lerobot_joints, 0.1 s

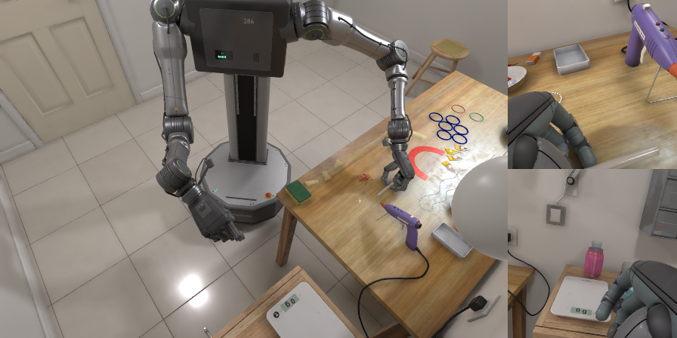R joints 49 -4 73 40 -72 -5, 764 89 222, -7 52 -85, 81 52 25, 30, tips 19 23 128, 19 88 130, 8 52 89, -12 48 79, -25 47 71. L joints -29 61 99 34 -26 72, 393 667 -4, 31 -30 -90, -70 -71 0, 0, tips 21 -42 127, 22 -65 130, 8 -53 77, -12 -49 69, -25 -48 63. Torso joints 745. Camera 1171 182 1052, -61 -7 -79, -12 99 0
{"right_j1.pos": 48.5, "right_j2.pos": -4.3, "right_j3.pos": 72.5, "right_j4.pos": 39.6, "right_j5.pos": -72.2, "right_j6.pos": -5.4, "right_grip.pos": 26, "right_thumb_x.pos": 19.2, "right_thumb_y.pos": 22.9, "right_thumb_z.pos": 128.0, "right_index_x.pos": 19.5, "right_index_y.pos": 88.5, "right_index_z.pos": 129.5, "right_middle_x.pos": 7.5, "right_middle_y.pos": 52.0, "right_middle_z.pos": 88.9, "right_ring_x.pos": -12.0, "right_ring_y.pos": 47.8, "right_ring_z.pos": 78.9, "right_little_x.pos": -25.5, "right_little_y.pos": 46.6, "right_little_z.pos": 71.2, "left_j1.pos": -28.8, "left_j2.pos": 60.8, "left_j3.pos": 99.2, "left_j4.pos": 34.1, "left_j5.pos": -26.0, "left_j6.pos": 72.3, "left_grip.pos": 0, "left_thumb_x.pos": 21.0, "left_thumb_y.pos": -42.2, "left_thumb_z.pos": 127.4, "left_index_x.pos": 22.3, "left_index_y.pos": -65.0, "left_index_z.pos": 129.5, "left_middle_x.pos": 7.7, "left_middle_y.pos": -52.9, "left_middle_z.pos": 76.9, "left_ring_x.pos": -11.5, "left_ring_y.pos": -48.8, "left_ring_z.pos": 69.2, "left_little_x.pos": -25.5, "left_little_y.pos": -48.5, "left_little_z.pos": 62.8, "t1.pos": 744.9}

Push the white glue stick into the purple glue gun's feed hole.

{"right_j1.pos": 48.5, "right_j2.pos": -4.3, "right_j3.pos": 72.7, "right_j4.pos": 39.6, "right_j5.pos": -72.3, "right_j6.pos": -5.4, "right_grip.pos": 26, "right_thumb_x.pos": 19.1, "right_thumb_y.pos": 22.8, "right_thumb_z.pos": 128.0, "right_index_x.pos": 19.5, "right_index_y.pos": 88.6, "right_index_z.pos": 129.4, "right_middle_x.pos": 7.5, "right_middle_y.pos": 52.0, "right_middle_z.pos": 88.8, "right_ring_x.pos": -12.0, "right_ring_y.pos": 47.9, "right_ring_z.pos": 78.9, "right_little_x.pos": -25.6, "right_little_y.pos": 46.8, "right_little_z.pos": 70.6, "left_j1.pos": -30.1, "left_j2.pos": 63.1, "left_j3.pos": 101.8, "left_j4.pos": 31.9, "left_j5.pos": -26.8, "left_j6.pos": 77.0, "left_grip.pos": 0, "left_thumb_x.pos": 21.4, "left_thumb_y.pos": -50.2, "left_thumb_z.pos": 125.0, "left_index_x.pos": 23.3, "left_index_y.pos": -58.0, "left_index_z.pos": 126.1, "left_middle_x.pos": 7.7, "left_middle_y.pos": -52.9, "left_middle_z.pos": 76.8, "left_ring_x.pos": -12.5, "left_ring_y.pos": -50.7, "left_ring_z.pos": 68.5, "left_little_x.pos": -25.5, "left_little_y.pos": -49.5, "left_little_z.pos": 61.8, "t1.pos": 744.8}
